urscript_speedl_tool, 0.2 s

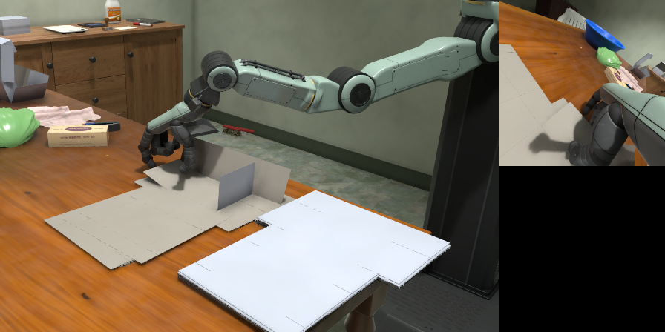R -173 486 1165, 2 100 -8, -93 5 36, 41, tips 20 15 142, 20 98 143, 8 53 90, -13 48 80. Camera 1281, 2 38 93, 100 -4 0

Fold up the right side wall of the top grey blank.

speedl(in_tool([0.006, -0.008, 0.007, -0.02, -0.01, 0.00]), a=5)
rq_move(163)
set_thumb([0.000, 0.000, 0.000])
set_index([0.000, 0.000, 0.000])
set_middle([0.000, 0.000, 0.000])
set_ring([0.000, 0.000, 0.000])
